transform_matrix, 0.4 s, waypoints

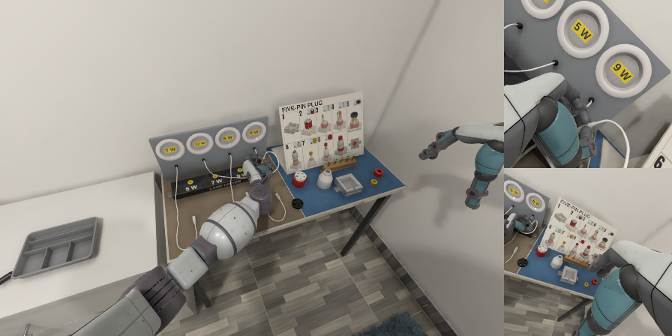R 427 -477 382, 0 0 -100, 100 0 0, 119, tips 21 -14 152, 30 130 154, 6 130 155. L 853 -124 54, 76 -60 -24, -62 -79 0, 0, tips 25 -45 133, 29 -69 135, 9 -56 80. Base. Head -5 46. Camera 134 -7 748, 69 -6 -72, -9 -100 0
right matrix: 0.002 1.000 0.002 0.427 1.000 -0.002 0.001 -0.477 0.001 0.002 -1.000 0.382; gripper: 0.119; thumb: 0.021 -0.014 0.152; index: 0.030 0.130 0.154; middle: 0.006 0.130 0.155
left matrix: 0.188 -0.617 0.764 0.853 -0.150 -0.787 -0.599 -0.124 0.971 -0.002 -0.240 0.054; gripper: 0.000; thumb: 0.025 -0.045 0.133; index: 0.029 -0.069 0.135; middle: 0.009 -0.056 0.080
base: 0.000 0.000 0.000
head: -0.087 0.803

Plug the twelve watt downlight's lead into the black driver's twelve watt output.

right matrix: 0.002 1.000 0.001 0.427 1.000 -0.002 0.001 -0.477 0.001 0.001 -1.000 0.381
left matrix: 0.226 -0.617 0.754 0.847 -0.170 -0.787 -0.593 -0.122 0.959 0.006 -0.283 0.043; gripper: 0.001; thumb: 0.027 -0.065 0.122; index: 0.031 -0.050 0.123; middle: 0.009 -0.056 0.079
head: -0.090 0.802
